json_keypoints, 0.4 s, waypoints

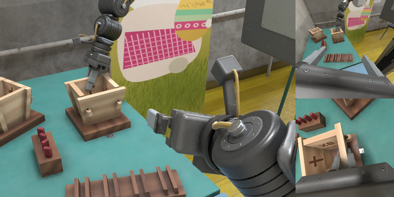R 478 -514 113, 47 17 -87, 8 -99 -15, 15. L 480 128 340, -19 -91 -38, -92 30 -25, 110. Base. Camera 718 486 617, -37 -79 -48, -90 43 0
{"right": {"points": [422.0, -534.1, 217.5, 476.8, -496.7, 116.0, 479.7, -531.0, 110.9]}, "left": {"points": [503.2, 237.0, 385.5, 420.2, 147.9, 323.8, 539.7, 108.7, 356.7]}, "base": [0.0, 0.0, 0.000]}

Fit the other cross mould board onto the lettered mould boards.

{"right": {"points": [421.9, -533.5, 217.8, 475.7, -486.3, 118.1, 480.2, -537.3, 109.9]}, "left": {"points": [503.5, 237.6, 385.1, 420.5, 148.4, 323.5, 540.1, 109.3, 356.3]}, "base": [0.1, 0.0, 0.000]}
